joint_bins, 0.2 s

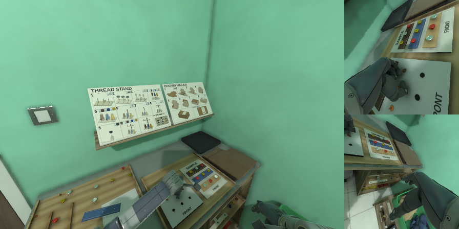R joints 93 15 -55 135 22 -102 -4, 345 -364 107, 5 -4 -100, 95 -31 6, 96, tips 15 -12 123, 21 106 124, 4 106 125, -13 107 122, -28 104 102. L joints -6 53 -57 66 19 -70 42, 574 -96 16, 0 0 -100, -96 29 0, 8, tips 17 -30 107, 18 -64 108, 6 -43 74, -10 -41 65, -21 -39 59. Torso joints 533. Base. Camera 125 -11 636, 94 -10 -34, -10 -99 0

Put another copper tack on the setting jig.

128 128 128 128 128 128 128 255 128 128 128 128 128 128 128 128 128 128 128 128 128 128 128 126 129 128 127 128 128 129 22 128 128 128 128 128 128 128 128 128 128 128 128 128 128 128 128 128 128 128
